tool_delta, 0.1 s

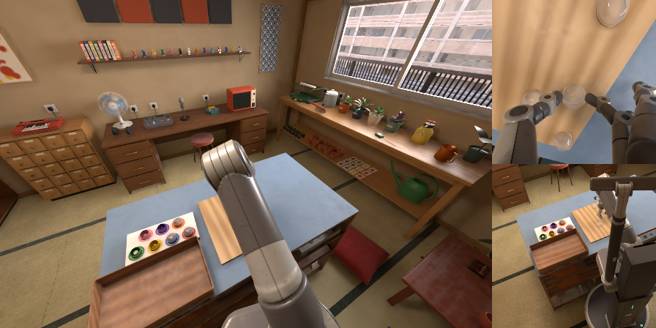R -4 795 627, 1 100 2, 65 -2 76, 39, tips 0 -32 176, 30 109 169, 0 30 178, -30 109 169. Base. Camera 854, 0 61 79, 100 0 0

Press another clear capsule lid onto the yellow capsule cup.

R512476473500500500485t500505499i500500500m500492498r500500500
